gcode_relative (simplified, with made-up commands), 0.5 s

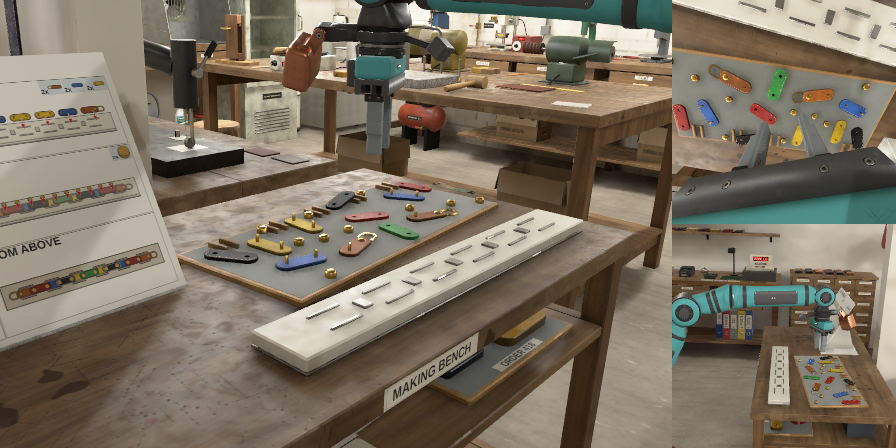R 833 -171 143, 0 0 -100, -14 99 0, 40. Camera 512 704 333, 38 -87 -32, -91 -41 2

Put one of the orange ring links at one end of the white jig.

G91 G1 X-21.5 Y-42.5 Z-37.6 A0.4 B-0.3 C18.5 S40.0
